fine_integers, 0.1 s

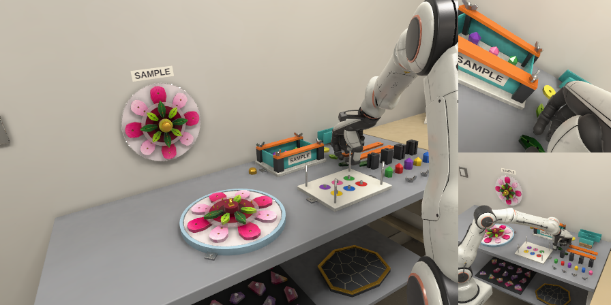R 628 -361 11, 0 0 -100, 98 -22 0, 10, tips 24 44 155, 25 89 156, 9 62 106, -14 57 94, -30 55 84. Base. Camera -64 338 426, 88 -34 -34, -39 -91 -11
62817,-36112,1062,-24501,-19651,11,1043,2413,4395,15459,2502,8930,15646,877,6205,10580,-1376,5670,9398,-3036,5532,8448,0,0,0

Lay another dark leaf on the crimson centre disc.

62779,-36146,389,-24458,-19718,13,1023,2421,4428,15458,2524,8926,15646,801,6139,10526,-1386,5677,9434,-3004,5519,8514,3,10,0
